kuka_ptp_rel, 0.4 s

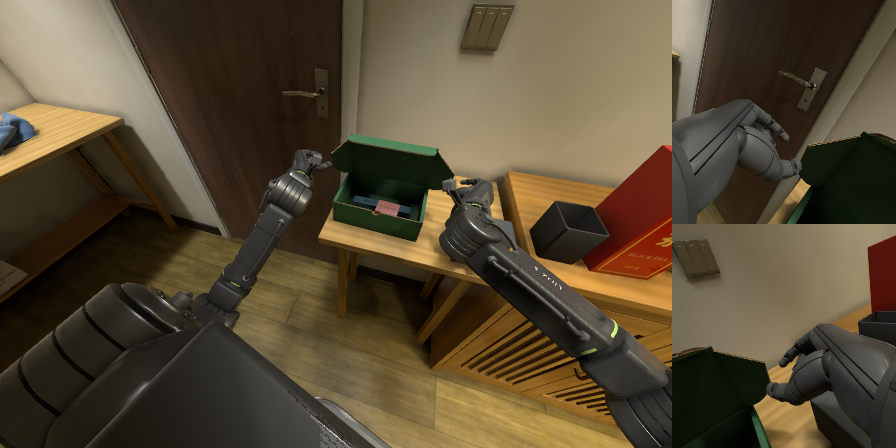R joints 62 16 -72 97 -9 -72 135, 638 51 163, 66 60 -44, 73 -64 24, 14, tips 13 21 105, 13 58 105, 6 37 63, -9 34 56, -18 33 50. L joints 7 27 6 124 -9 -62 102, 563 369 160, 91 -20 -36, -27 -95 -15, 15, tips 12 -21 104, 13 -60 106, 6 -37 63, -8 -34 55, -18 -33 50. Torso joints 639. Base. Camera 121 44 508, 57 37 -73, 54 -84 0

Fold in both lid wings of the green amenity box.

R: PTP_REL {A1 -2.39, A2 -2.10, A3 3.00, A4 -1.73, A5 -3.62, A6 -1.62, A7 3.07}
L: PTP_REL {A1 -0.33, A2 0.28, A3 0.19, A4 -0.09, A5 0.38, A6 0.92, A7 -0.02}
